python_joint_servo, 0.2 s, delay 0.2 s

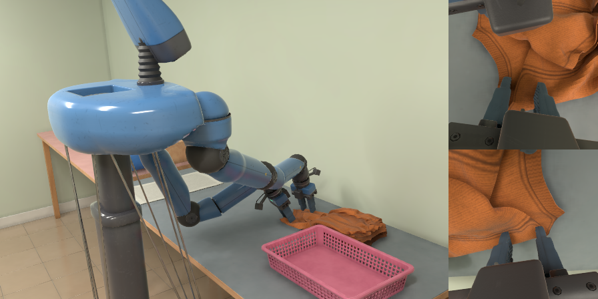R joints -27 57 31 -5 -71 -163, 718 88 22, 30 6 -95, -19 98 0, 35. L joints -17 15 102 -2 -89 4, 595 69 24, 46 -10 -88, -21 -98 0, 35. Torso joints 586. Base. Camera -490 -1222 759, 51 82 -25, 84 -54 -6
right.servo_j([-0.472, 0.995, 0.541, -0.093, -1.238, -2.848])
right.gripper.move(0.035)
left.servo_j([-0.292, 0.268, 1.776, -0.034, -1.556, 0.072])
left.gripper.move(0.035)
torso.move(0.586)
base.move(0.000, 0.000, 0.000)

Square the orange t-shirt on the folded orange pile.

right.servo_j([-0.472, 0.994, 0.543, -0.093, -1.239, -2.849])
right.gripper.move(0.034)
left.servo_j([-0.293, 0.268, 1.777, -0.035, -1.558, 0.073])
left.gripper.move(0.032)
base.move(0.000, 0.000, -0.001)
